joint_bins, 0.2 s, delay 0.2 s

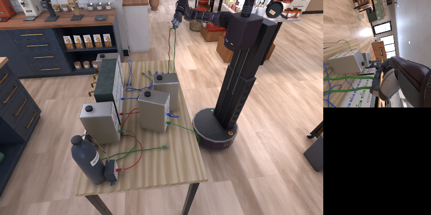R joints 76 60 -45 114 90 -63 -34, 513 -157 1335, 60 6 -80, 20 95 22, 1, tips 15 26 91, 17 41 92, 6 38 53, -9 36 47, -18 35 43. Torso joints 832. Base. Camera 1043 992 1830, -25 -66 -71, -93 36 0

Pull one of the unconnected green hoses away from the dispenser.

128 128 128 128 128 128 128 0 128 128 128 128 128 128 128 128 128 128 128 128 128 128 128 128 128 128 128
